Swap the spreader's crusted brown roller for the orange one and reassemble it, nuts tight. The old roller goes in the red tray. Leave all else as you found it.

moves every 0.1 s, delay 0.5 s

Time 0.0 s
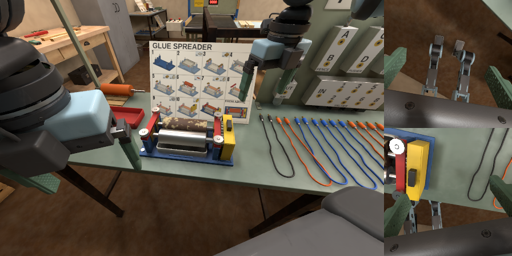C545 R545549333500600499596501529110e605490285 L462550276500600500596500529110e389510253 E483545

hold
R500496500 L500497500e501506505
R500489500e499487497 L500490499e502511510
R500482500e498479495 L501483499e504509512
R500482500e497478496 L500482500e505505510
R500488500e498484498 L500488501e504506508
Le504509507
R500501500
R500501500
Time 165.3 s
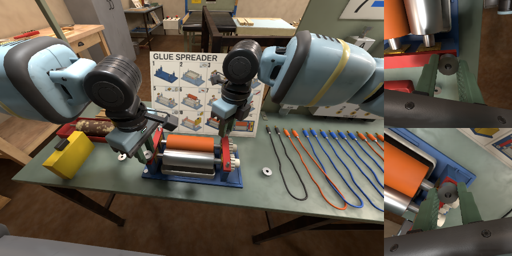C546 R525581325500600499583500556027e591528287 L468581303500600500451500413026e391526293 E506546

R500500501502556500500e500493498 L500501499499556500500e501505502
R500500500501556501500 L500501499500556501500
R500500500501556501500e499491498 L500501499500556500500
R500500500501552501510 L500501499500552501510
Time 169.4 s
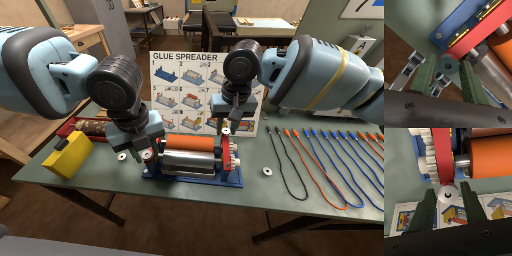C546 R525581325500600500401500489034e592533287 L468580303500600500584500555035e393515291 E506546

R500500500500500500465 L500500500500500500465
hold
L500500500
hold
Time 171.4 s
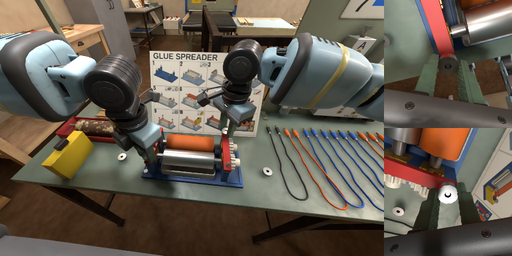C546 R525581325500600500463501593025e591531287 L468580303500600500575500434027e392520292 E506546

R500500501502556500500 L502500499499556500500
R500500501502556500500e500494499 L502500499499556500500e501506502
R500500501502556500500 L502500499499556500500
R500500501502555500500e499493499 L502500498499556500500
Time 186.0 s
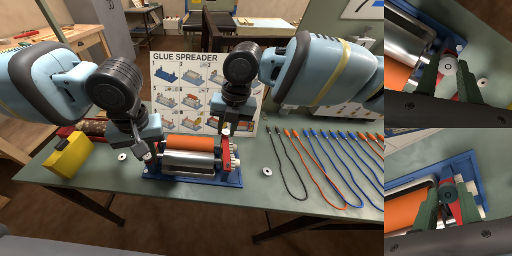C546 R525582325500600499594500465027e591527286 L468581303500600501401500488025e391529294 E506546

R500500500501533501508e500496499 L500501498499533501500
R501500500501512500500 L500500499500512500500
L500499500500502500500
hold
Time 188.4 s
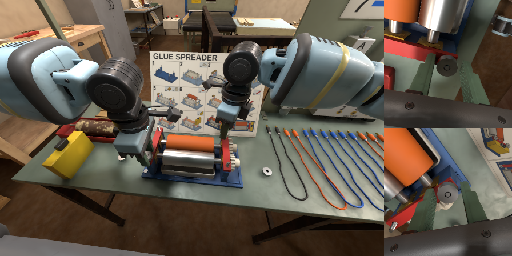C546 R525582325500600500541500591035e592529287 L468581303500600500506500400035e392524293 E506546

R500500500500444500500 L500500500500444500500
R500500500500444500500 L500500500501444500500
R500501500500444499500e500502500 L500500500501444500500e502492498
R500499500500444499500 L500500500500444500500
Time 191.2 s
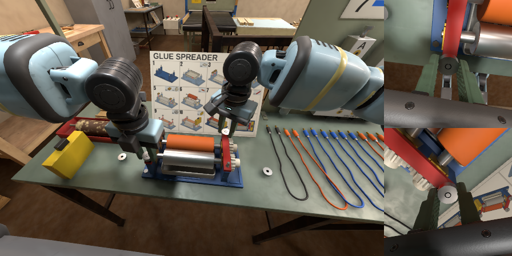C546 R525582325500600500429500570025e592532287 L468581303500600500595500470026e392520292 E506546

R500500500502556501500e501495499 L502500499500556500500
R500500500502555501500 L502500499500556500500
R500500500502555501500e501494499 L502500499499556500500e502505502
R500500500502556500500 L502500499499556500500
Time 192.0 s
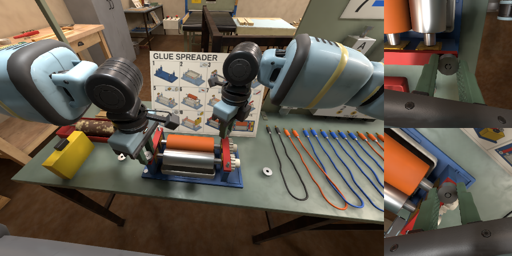C546 R525582325500600499577501564025e592529287 L468581303500600501460500408026e391526293 E506546

R500500500502555500500 L502500498499555500500
R500500500502552500500e499493499 L501500498499552501500e500504503
R500500500501546501500 L501500498499547501500
R500500500501533501500 L501500498499534500500
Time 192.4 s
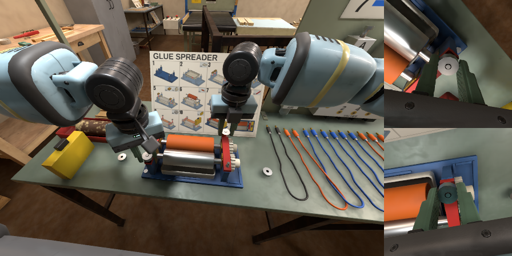C546 R525582325500600499599500485025e591528287 L468581303500600501405500468026e391528294 E506546

R500500500501519501500 L501500498500520500500
R500500500501509501500 L501500498500509500500
hold
L500500498500501500500
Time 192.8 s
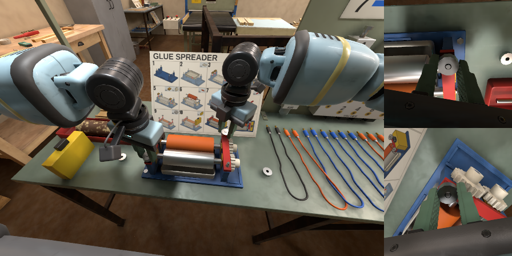C546 R525582325500600500559499419025e591525286 L468581303500600501411500545026e391531294 E506546

hold
hold
hold
L500500500
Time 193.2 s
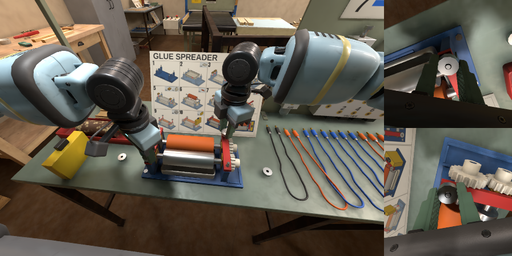C546 R525582325500600499537499407025e591524286 L468581303500600501425500566026e391532294 E506546

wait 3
R500500500501500500512 L500500499500500500511
hold
L500500500
hold
R500497500 L500498500500499500500
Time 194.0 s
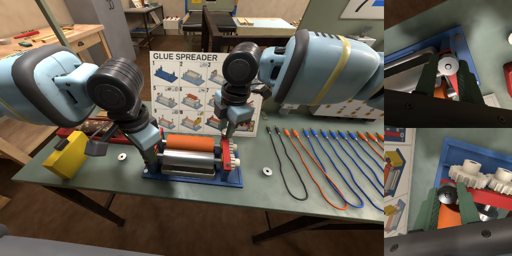C546 R525582325500600499537499407025e591524286 L468581303500600501426500567026e391532295 E506546

R500491500500497500500 L500492499500497500500
R503486498500489500500 L499486499500489500500
R509484494499474500500 L494483502500474500500
R517487489499461500500 L487484506500461500500e489489491
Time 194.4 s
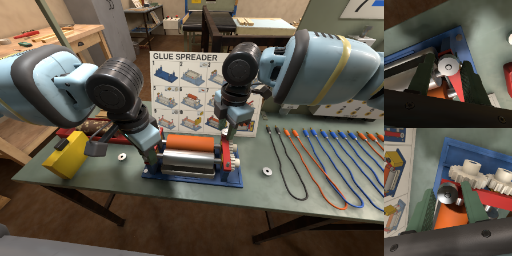C546 R525582325500600500536500407037e591524286 L468581303500600501426500567037e391532295 E506546

R526493483500454500500e527501486 L477491511500454500500e482492487
R531498479500451499500e533503483 L470497513500452500500e479498483
R533499478499450499500e533505481 L467499515500451500500e477501482
R533502477499451499500e532508479 L467501515500451500500e479502483
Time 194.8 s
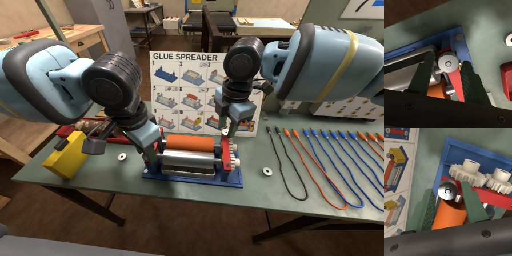C546 R525579325500600500543500410037e592523286 L468578303500600501421500561037e391530294 E506546

R532501478499451500500e531508477 L469502514500451501500e481501484
R532502478499451499500 L471504512500451501500e484501485
R529505481499451499500 L475508511500451500500e487502487
R523511484499450499500 L480514509500451500500
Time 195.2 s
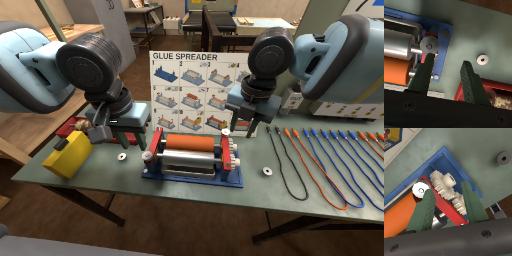C546 R535575318500600501589501455037e602523280 L459574307500600500400500501037e384527289 E506546

R517519488499450499500 L485521507500451501500
R512526493500451499500 L491526504500452501500
R506531496500453500500 L496529502501453500500
R502530498499459500500e503514498 L499528500501459500500e497507500
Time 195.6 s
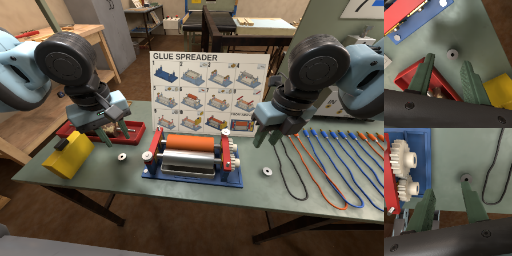C546 R550576309500600501596500527037e616527270 L445575313500600500426500433037e375528282 E506546

R500523500499470499500e500507501 L499521499500471500500
R500514500500481499500 L500512500500482500500
R500506500 L500505500500492500500
R500502499500498500500
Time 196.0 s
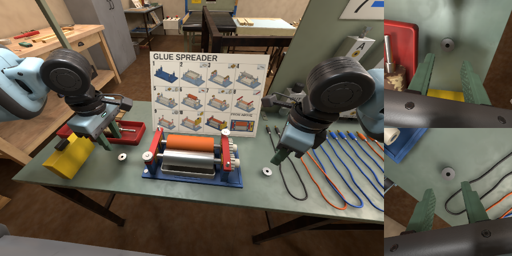C546 R558584303500600501553499585037e624534264 L439583317500600500490500401037e372532279 E506546

hold
R500500500 L500500500
R500502500 L500502500
R500508500 L500508500
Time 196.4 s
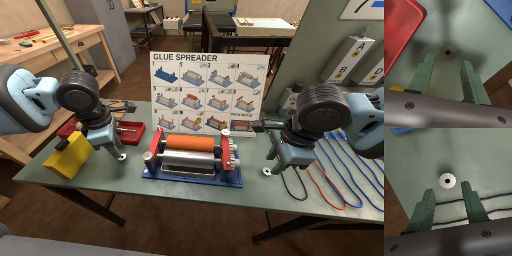C546 R558594303500600500509500600037e624538264 L439593317500600500536500407037e371535278 E506546

R500514500 L499514499
R500518500 L499518499
R500518500 L500518500
R500516500 L500516500
R500512500 L500512500
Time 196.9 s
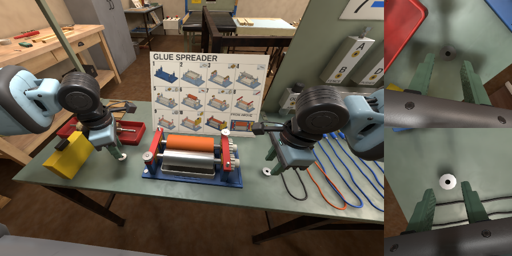C546 R558595303500600500507500600037e624539263 L439593317500600500537500407037e371535278 E506546

hold
hold
R500499500500500500463 L500500500500500500463
hold
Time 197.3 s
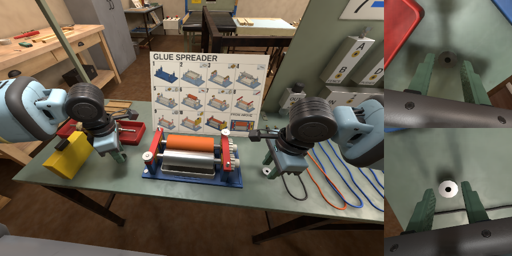C546 R558602303500600500507500600037e624542264 L438600317500600500537500407037e371538279 E506546

R500500500
hold
hold
hold
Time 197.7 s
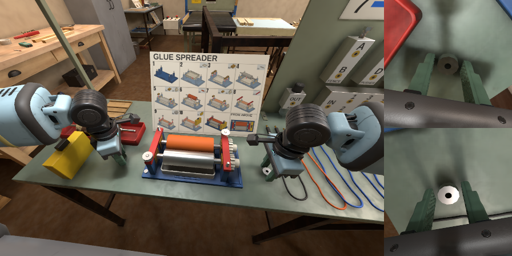C546 R558605303500600500507500600037e624544264 L438603317500600500537500407037e372539279 E506546

R500493500500497500500 L500492500500497500500
R500484500500492500500 L500484500500492500500
R500473500500477500500 L500473500500477500500
R500465500500461500500e502483498 L500465500500461500500e500483500
R500460500500453500500e500481499 L501460501500453501500
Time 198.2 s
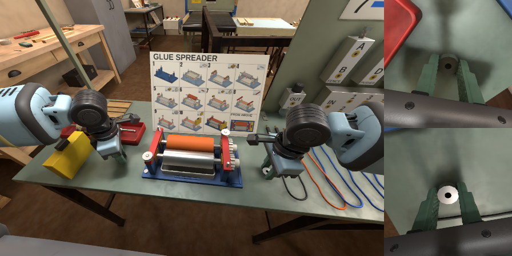C546 R558605303500600500507500600026e624544264 L438603317500600500537500407026e372539279 E506546

R499459500500450499500e498484501 L502459501500450501500
R494463500499449499500e495485505 L505463502501449500500
R489469498499448499500e492487508 L509469505501448500500
R481477497500448500500e488491513 L517477509500449500500
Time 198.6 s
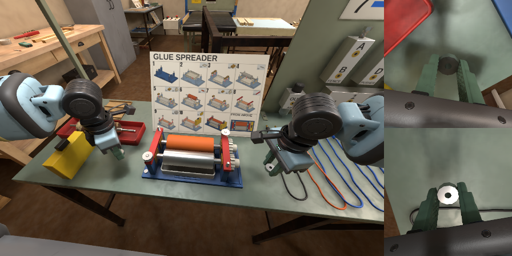C546 R558596303500600500482500598026e624541263 L438595316500600500559500419026e371537278 E506546

R473485497500449500500e483494518 L525484512500449500500
R466493496500449499500e478497522 L531493514500449500500
R461497495500449500500e473498524 L535497516501449500500
R458500494500449500500e469499525 L538500517501448500500
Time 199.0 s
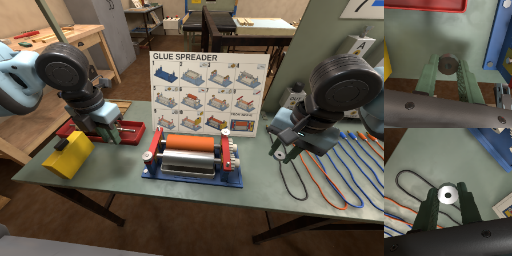C546 R556579302500600500419500559026e623533264 L440578317500600500598500482026e372528278 E506546

R458500494500449500500 L538500518501449500500
R460501494500450500500 L536502517501450500500
R465503495500453500500 L532504514501453499500e529493513
R477507497500464500500 L521507509501464499500
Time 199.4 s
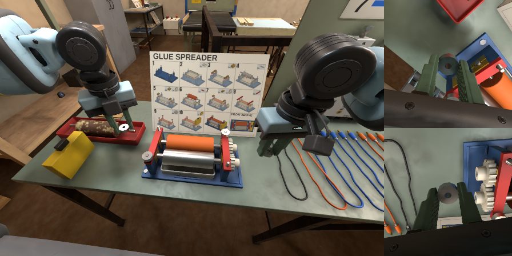C546 R544573301500600501401500486026e616530271 L451572322500600499584501555026e381522285 E506546

R490508498500477500500 L509507504501477500500
R497505499500489500500 L502505501501489500500
hold
L500500500
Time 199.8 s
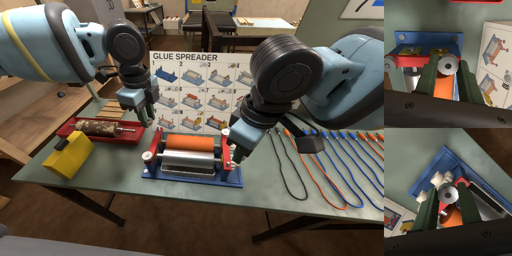C546 R526573298500600500438500421026e602531282 L467572329500600499523501597026e397518294 E506546

L500500500500500500500
hold
R500501500
R500502500 L501501500
